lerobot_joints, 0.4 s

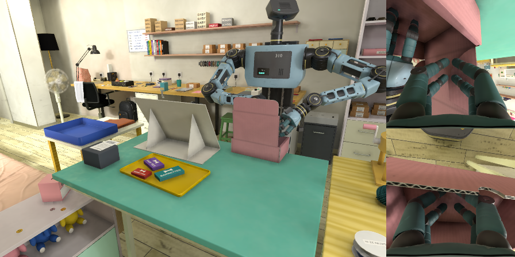R joints 49 17 -81 99 46 -86 -18, 381 22 20, 10 7 -99, -11 99 6, 14, tips 19 -15 130, 19 15 131, -19 15 131, -19 -15 131. L joints 46 69 -79 127 29 -24 -54, 449 106 127, 56 -60 -57, 73 69 -1, 3, tips 18 10 131, 19 -10 131, -19 -12 132, -19 9 131. Torso joints 716. Base. Camera 1484 315 493, -81 -49 -32, -51 86 -3
{"right_j1.pos": 48.5, "right_j2.pos": 16.9, "right_j3.pos": -80.9, "right_j4.pos": 98.7, "right_j5.pos": 45.8, "right_j6.pos": -86.0, "right_j7.pos": -18.1, "right_grip.pos": 12, "right_thumb_x.pos": 18.6, "right_thumb_y.pos": -14.8, "right_thumb_z.pos": 130.4, "right_index_x.pos": 18.6, "right_index_y.pos": 14.9, "right_index_z.pos": 130.9, "right_middle_x.pos": -18.6, "right_middle_y.pos": 14.6, "right_middle_z.pos": 131.3, "right_ring_x.pos": -18.6, "right_ring_y.pos": -14.8, "right_ring_z.pos": 131.2, "left_j1.pos": 45.5, "left_j2.pos": 68.5, "left_j3.pos": -78.8, "left_j4.pos": 127.4, "left_j5.pos": 28.5, "left_j6.pos": -24.5, "left_j7.pos": -53.6, "left_grip.pos": 3, "left_thumb_x.pos": 18.4, "left_thumb_y.pos": 9.8, "left_thumb_z.pos": 131.0, "left_index_x.pos": 18.6, "left_index_y.pos": -9.6, "left_index_z.pos": 131.1, "left_middle_x.pos": -18.6, "left_middle_y.pos": -12.2, "left_middle_z.pos": 132.0, "left_ring_x.pos": -18.6, "left_ring_y.pos": 8.8, "left_ring_z.pos": 131.2, "t1.pos": 716.4, "forward.pos": 0.0, "left.pos": 0.0, "turn_left.pos": 0.0}

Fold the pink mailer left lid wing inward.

{"right_j1.pos": 47.5, "right_j2.pos": 17.5, "right_j3.pos": -81.7, "right_j4.pos": 98.2, "right_j5.pos": 44.3, "right_j6.pos": -83.8, "right_j7.pos": -18.0, "right_grip.pos": 24, "right_thumb_x.pos": 18.6, "right_thumb_y.pos": -27.9, "right_thumb_z.pos": 135.4, "right_index_x.pos": 18.6, "right_index_y.pos": 15.2, "right_index_z.pos": 131.1, "right_middle_x.pos": -18.6, "right_middle_y.pos": 14.7, "right_middle_z.pos": 131.3, "right_ring_x.pos": -18.6, "right_ring_y.pos": -14.9, "right_ring_z.pos": 131.2, "left_j1.pos": 46.2, "left_j2.pos": 66.4, "left_j3.pos": -78.5, "left_j4.pos": 126.0, "left_j5.pos": 29.0, "left_j6.pos": -25.6, "left_j7.pos": -53.5, "left_grip.pos": 3, "left_thumb_x.pos": 18.4, "left_thumb_y.pos": 9.9, "left_thumb_z.pos": 131.0, "left_index_x.pos": 18.6, "left_index_y.pos": -10.0, "left_index_z.pos": 130.7, "left_middle_x.pos": -18.6, "left_middle_y.pos": -10.4, "left_middle_z.pos": 131.2, "left_ring_x.pos": -18.6, "left_ring_y.pos": 9.8, "left_ring_z.pos": 131.4, "t1.pos": 715.3, "forward.pos": 0.1, "left.pos": 0.1, "turn_left.pos": 0.0}
